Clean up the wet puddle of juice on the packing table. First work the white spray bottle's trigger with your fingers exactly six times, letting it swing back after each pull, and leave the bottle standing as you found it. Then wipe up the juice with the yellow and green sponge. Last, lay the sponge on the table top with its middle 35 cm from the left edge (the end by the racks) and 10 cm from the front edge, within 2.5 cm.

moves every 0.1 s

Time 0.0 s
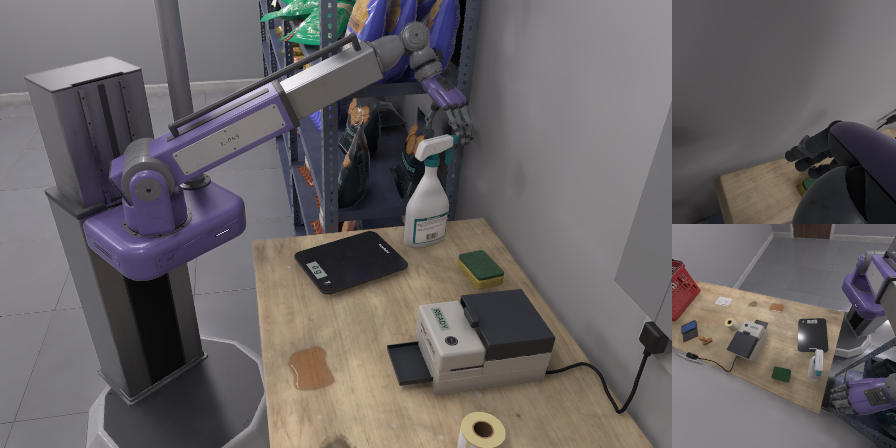C532 R571636570500600500572500430093t515490622i521603619m504605623r487605619l472601598e525595580

R499499499
Rm500499500
Ri498500500m500485501r500493502l500498501
Ri496500500m500461494r500464501l501481507
Ri495500500m501443477r501442485l504457503
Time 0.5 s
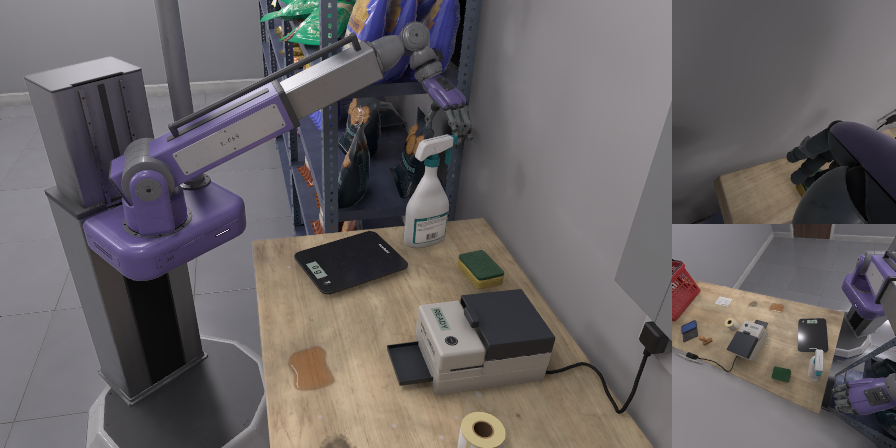C532 R571636570500600500572500430085t515490622i518603619m504577621r487582623l472590603e526595580

Rm502449466r503440464l509440482
Rm502471471r504462462l509452467
Rm501489484r503484472
Rm501497493l502495487
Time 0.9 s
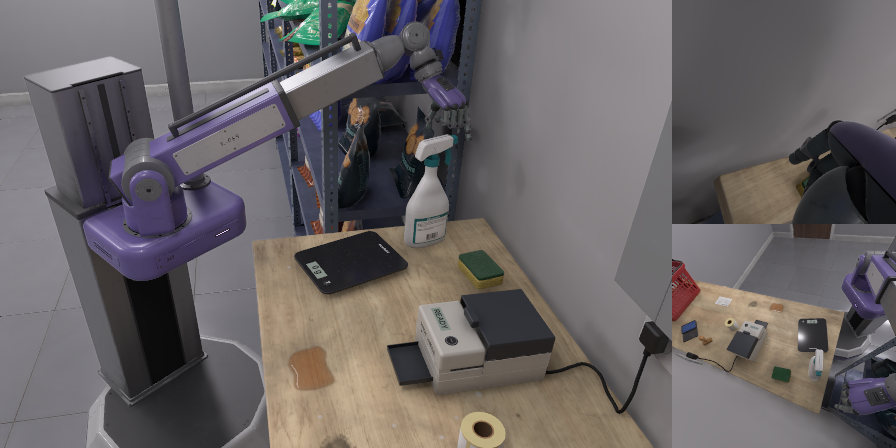C532 R571636570500600500572500430065t515490622i516603619m506537589r491532582l481533575e526595580

Rl502499498
R498494497502499500500l501499498
R497485494506497499500r500500498
R495474488510495499500
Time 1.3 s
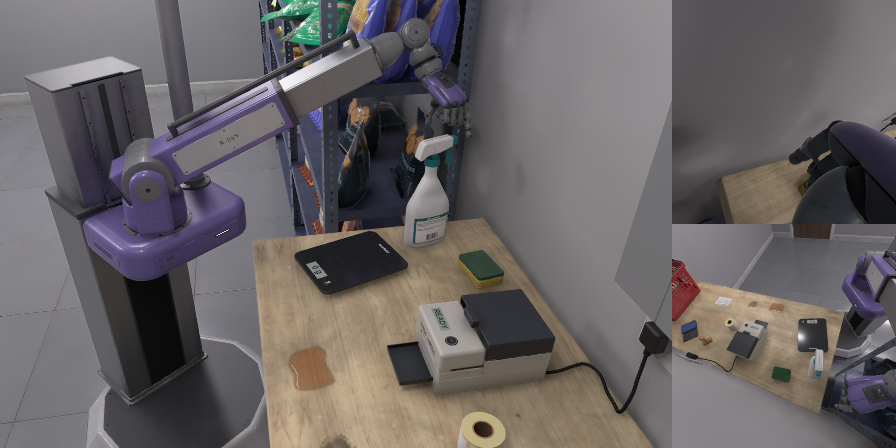C532 R570632569500600505574503432065t515490622i516603619m507536587r492531579l481532572e525592578

R493465483514494499500l501500498
R492461480516492499500l501500499
R492460479518491498500
R493464477518491498500
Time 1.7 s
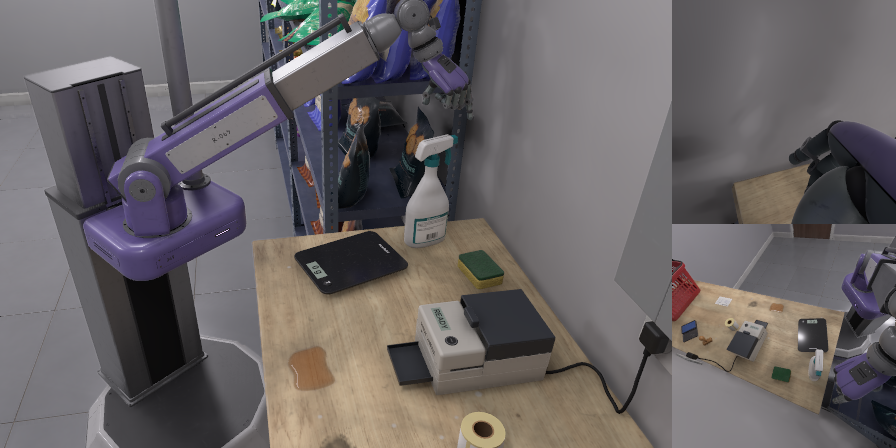C532 R568619563501597525580514442065t515490622i516603619m507536586r492532578l481532571e521579560

R494470474518492498500
R495478471518492499500
R496486469518491499500
R497493467518491499500
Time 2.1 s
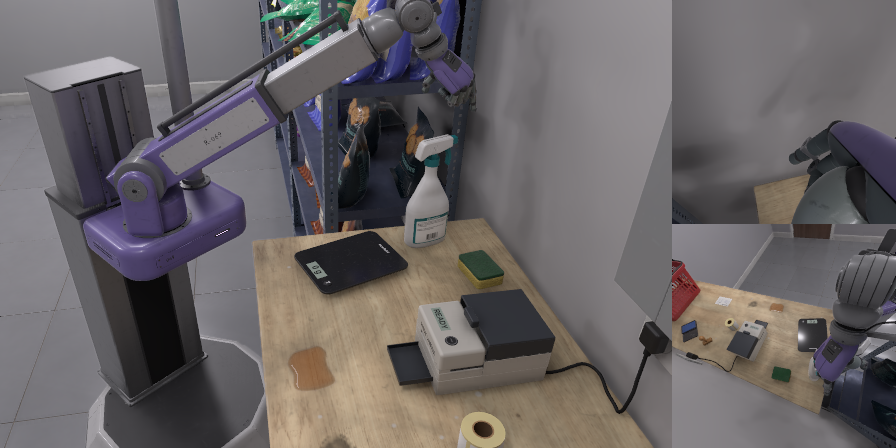C532 R566609552498588548587525457065t515490622i516603619m507536586r492532578l481532571e519572538

R498498466519492498500
R498500465519492498500
R498501465518491499500
R498501465518491499500
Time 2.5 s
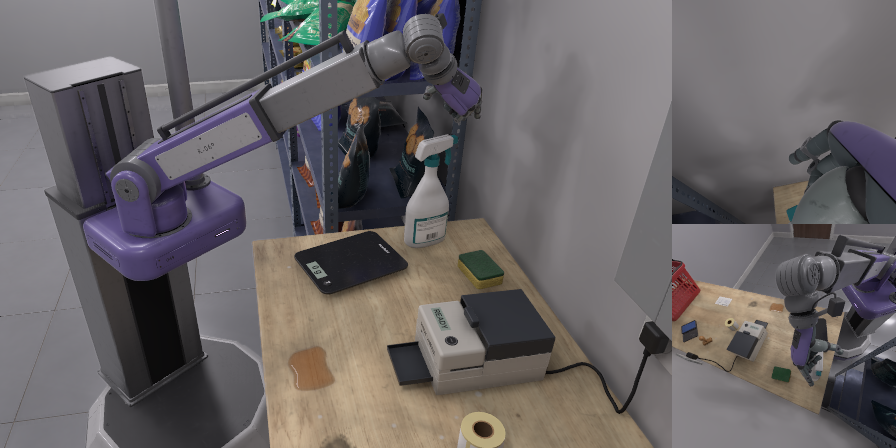C532 R565608537492570571592533478065t515490622i516603619m507536586r492532578l481532571e520577514

R498502465518492498500
R498502465518492498500
R498502466518491499500
R499504468518491499500
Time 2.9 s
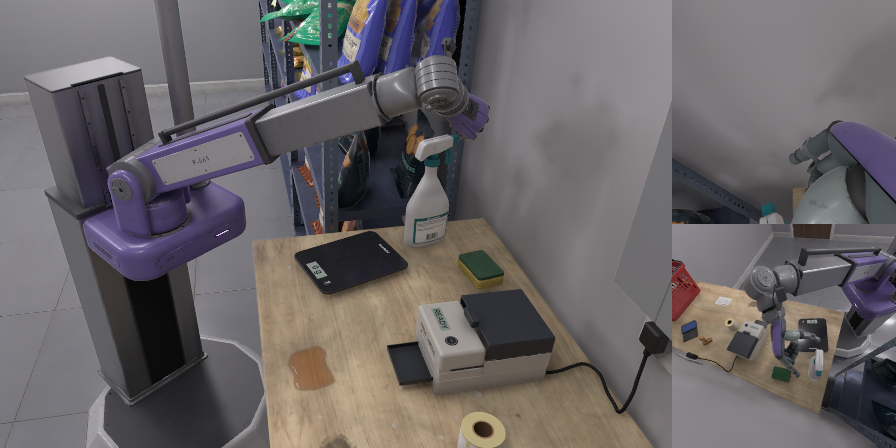C532 R564609524484550585594533498065t515490622i516603619m507536586r492532578l481532571e523586491

R499508470518491499500
R498515476518492499500
R498522483518492498500
R498530491518492498500
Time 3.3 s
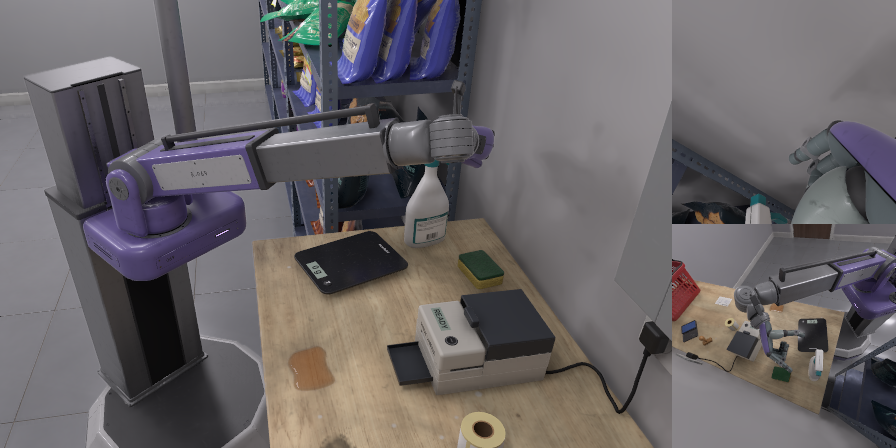C532 R564614516476530592594529515065t515490622i516603619m507536586r492532578l481532571e527601475

R498537496517491499500
R498539500515492499500
R499536503513493499500
R499529504510495499500
